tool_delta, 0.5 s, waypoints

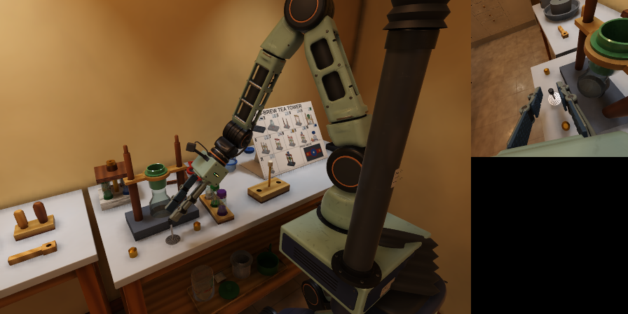R -175 432 618, -64 68 -35, -47 0 88, 38. Base. Camera 1278, 0 40 92, 100 1 0

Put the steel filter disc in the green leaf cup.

R493501524499499500500 B500500500
